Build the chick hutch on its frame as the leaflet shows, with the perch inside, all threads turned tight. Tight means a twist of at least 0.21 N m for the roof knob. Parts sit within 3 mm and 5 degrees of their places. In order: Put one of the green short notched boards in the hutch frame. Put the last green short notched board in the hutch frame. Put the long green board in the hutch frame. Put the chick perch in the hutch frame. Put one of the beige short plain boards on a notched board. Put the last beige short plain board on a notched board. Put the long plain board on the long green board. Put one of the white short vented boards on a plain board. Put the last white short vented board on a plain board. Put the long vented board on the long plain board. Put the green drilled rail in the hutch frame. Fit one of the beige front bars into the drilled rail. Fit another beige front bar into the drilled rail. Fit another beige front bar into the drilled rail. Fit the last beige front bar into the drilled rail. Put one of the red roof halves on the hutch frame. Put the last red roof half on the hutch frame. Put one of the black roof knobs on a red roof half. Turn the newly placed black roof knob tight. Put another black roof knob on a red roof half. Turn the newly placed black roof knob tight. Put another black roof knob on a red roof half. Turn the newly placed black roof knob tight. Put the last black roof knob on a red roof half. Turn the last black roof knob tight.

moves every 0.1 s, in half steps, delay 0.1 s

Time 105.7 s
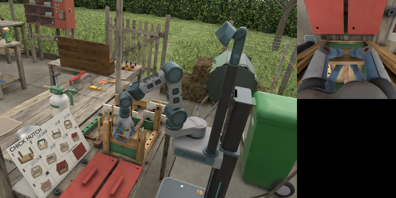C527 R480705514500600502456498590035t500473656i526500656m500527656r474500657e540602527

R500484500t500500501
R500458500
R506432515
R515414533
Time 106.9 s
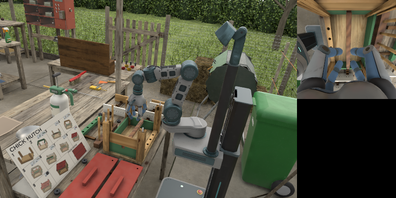C527 R498687556500600501457499590040t500471657i529500657m500530657r471500657e568603542

R550502618
R552502617
R552504617
R550504618
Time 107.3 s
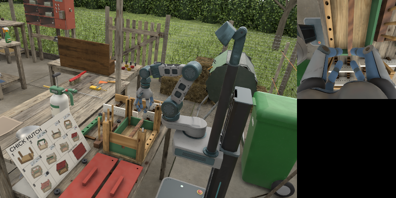C527 R508687578500600500456499590040t500471657i529500657m500530657r471500657e570604545

R549506616
R549508616
R550508618
R550508618
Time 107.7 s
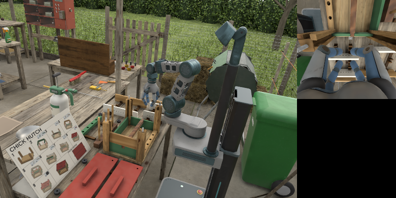C527 R519688604500600500456500590040t500471657i529500657m500530657r471500657e568603554

R549506616500500500500
R549506616
R552508617
R551508615
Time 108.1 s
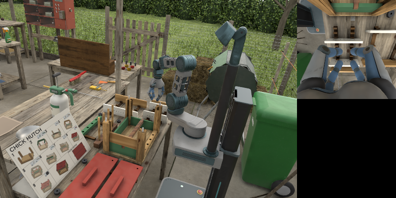C527 R530690629500600499456500590040t500471657i529500657m500530657r471500657e564601570

R549508616
R548508617
R546508613
R545508607
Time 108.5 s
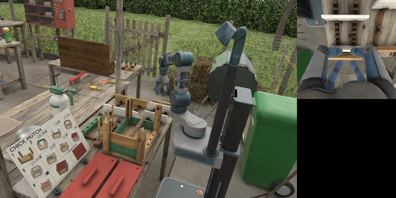C527 R541691654500600499456501590040t500471657i529500657m500530657r471500657e563601591

R536506587
R524504559
R511500530
hold
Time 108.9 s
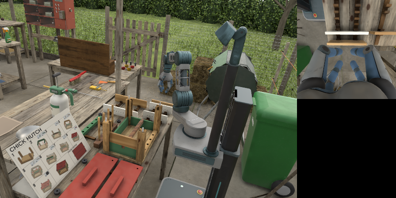C527 R550693673500600499456501590040t500471657i529500657m500530657r471500657e565605607

hold
hold
hold
R498518496
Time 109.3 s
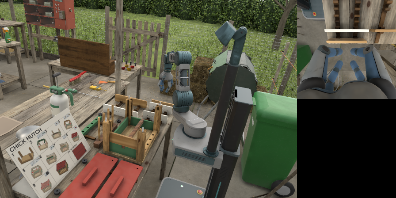C527 R550693674500600500456500590040t500471657i529500657m500530657r471500657e565605607

R496540491
R494564485
R492580482
R493580484
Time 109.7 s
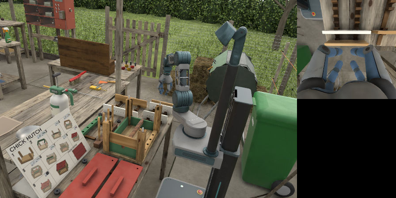C527 R549701673500600500456500590040t500471657i529500657m500530657r471500657e564606609

R495570489
R498562495
R499556498
R499546498
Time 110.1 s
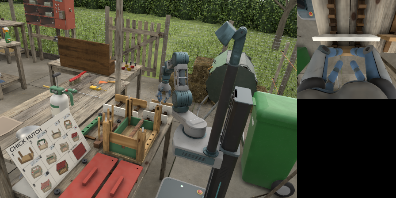C527 R548717670500600500456500590040t500471657i529500657m500530657r471500657e562609614

R501532497
R502516499
R500504500
hold
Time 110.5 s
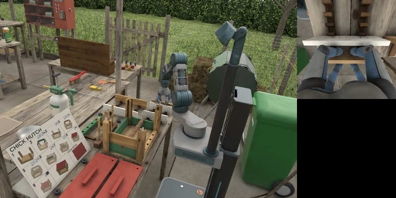C527 R548724670500600500456500590040t500471657i529500657m500530657r471500657e561611617

hold
R500500500
Rt500506500i494500500m500495500r505500500
Rt500512500i488500500m500489500r511500500
Rt500512500i488500500m500489500r512500500
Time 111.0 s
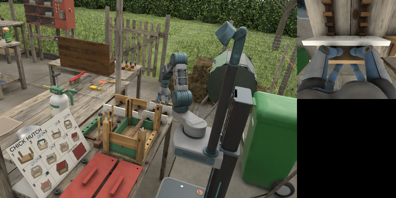C527 R548724670500600500456500590034t500474658i526500657m500527657r473500657e561611617

Rt500505500i495500500m500490500r510500500
Ri498500500m500501500r499500500
Rt500510494i485500492m500486492r514500492
Rt500520488i471500482m500473483r528500482
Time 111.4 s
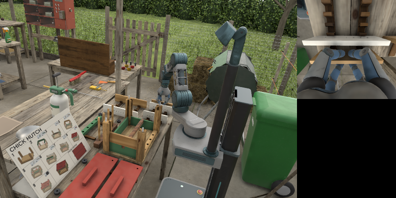C527 R548724670500600500456500590021t500481658i520500658m500521658r479500658e561611617

Rt500526483i463500473m500463474r537500473
R500496500t500524485i465500475r536500475
R500476500
R498452496
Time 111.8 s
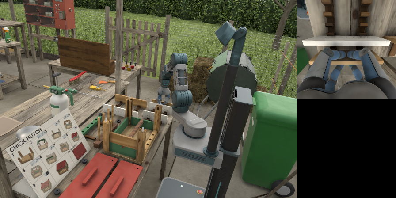C527 R548724670500600500456500590015t500484656i516500656m500518656r482500656e561611617

R494422487t500523486
R488400477
R484388470
R484386468
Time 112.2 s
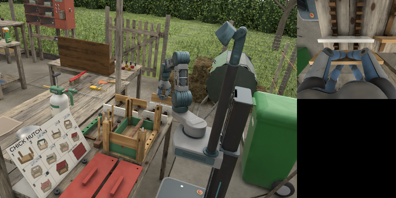C527 R546706666500600501456499590015t500484656i516500656m500518656r482500656e563606607

R482386469
R482386469
R481386467
R481388462501500502500
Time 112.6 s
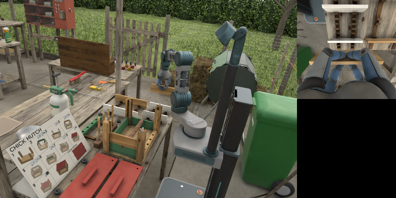C527 R543681659500600501457499590015t500484656i516500656m500518656r482500656e564601593

R476394451508500503500
R470406437513498505500
R457432418512498508500
R451458406508500508500e524508421
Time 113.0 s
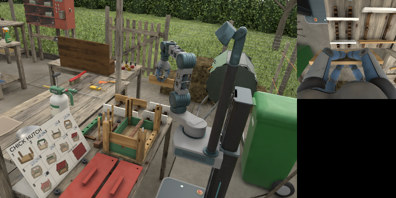C527 R537659648497600508456491589015t500484656i516500656m500518656r482500656e566600578

R447480396504500505500e527512427
R444494394502498505500e525514432
R443498392501498506500
R446500393498500505500
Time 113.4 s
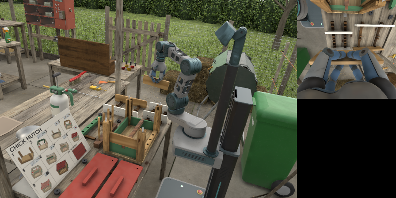C527 R524655623491599512456485589015t500484656i516500656m500518656r482500656e572604558

R444502394495500504500
R445506395495500502500
R449512405490498498500
R454520416487498490500
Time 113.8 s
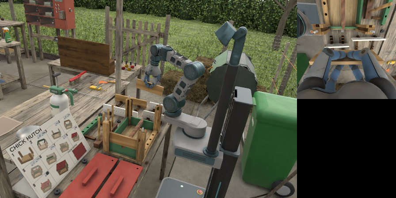C527 R514657603489599510456487589015t500484656i516500656m500518656r482500656e574605551

R465528441485500485500
R476532460486500484500e479488538
R488536479e490492526
R498538495497498497500e498498510
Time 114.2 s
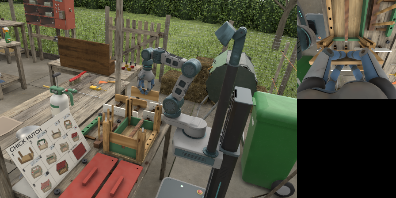C527 R507664590500600500455500590015t500484656i516500656m500518656r482500656e571603557

R499526498
hold
hold
hold
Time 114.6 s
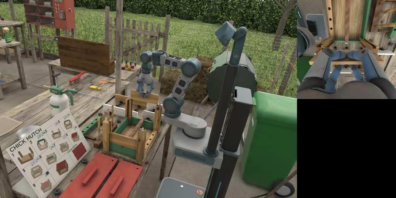C527 R507668590500600500455501589015t500484656i516500656m500518656r482500656e571603557

hold
hold
hold
R500500500503502501500
R497502499505504502500t500522487i466499475m499465475r535499475
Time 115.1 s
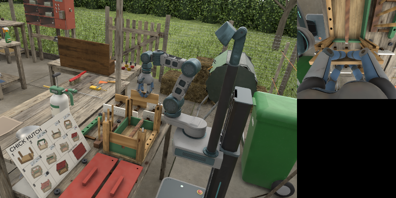C527 R507668590500600500455500589015t500484656i516500656m500518656r482500656e571603557

R499504498
R500508500502502499500
R500510500502500499500
R499510498
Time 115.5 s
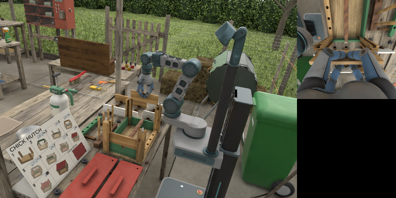C527 R507669590500600502457498590015t500484656i516500656m500518656r482500656e572603557

R501510497
R500510500
R501510502
hold
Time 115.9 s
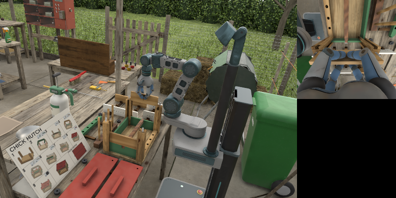C527 R507671590500600503456497590015t500484656i516500656m500518656r482500656e572603557

hold
hold
R500522500
R500546500
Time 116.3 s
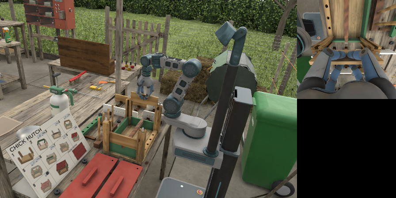C527 R507672590499600503456497590015t500484656i516500656m500518656r482500656e572603557

R500564500
R500576500
R500582500
R500582500
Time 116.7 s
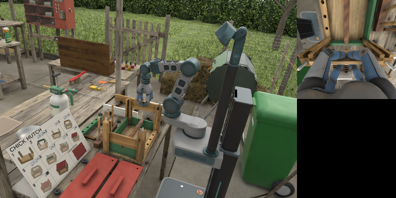C527 R507687590500600503456498590015t500484656i516500656m500518656r482500656e570603557

R500572500
R500560500i466499475m499465474r535499475
R502542499
R502526499
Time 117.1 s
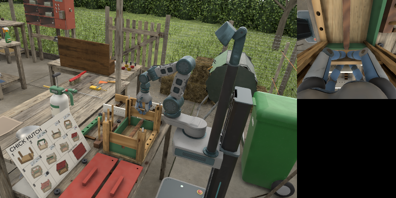C527 R507703590500600502456498590015t500484656i516500656m500518656r482500656e563601560

R500512500
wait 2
R500500500t500517491i473499482m499472482r528499482
Rt500506497i490500495m500490495r510500495
Rt500499500i501500500m500501500r499500500
Rt500497500i503500500m500503500r497500500
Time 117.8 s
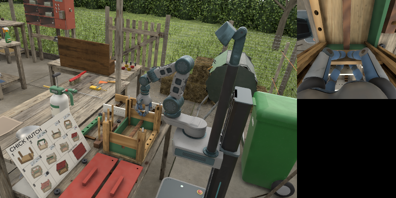C527 R507705590500600503456497590018t500482656i518500656m500519657r481500657e561601561

Rt500495500i505500500m500504500r495500500
Rt500489500i511500500m500510500r490500500
Rt500488500i512500500m500511500r489500500
Rt500493501i507500501m500506501r494500501
R500498500t500499501r499500501
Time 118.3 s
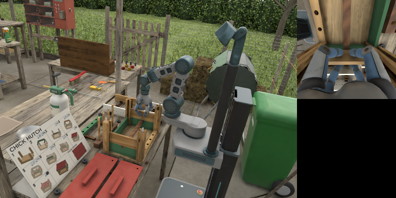C527 R507705590500600503456497590037t500472656i527500657m500528657r472500657e561601561

R500480500t500501501m500499501
R500456500m500499500
R498426505501500502500
R496404515502500504500
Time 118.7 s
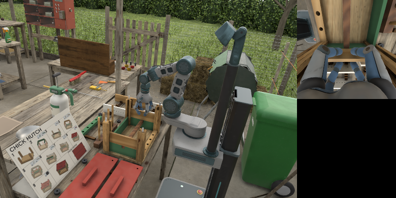C527 R507700590499600503456497590040t500470657i530500657m500530658r470500658e564601560

R489416549502500504500
R477446587502500504500
R469480612
R468504619503502503500
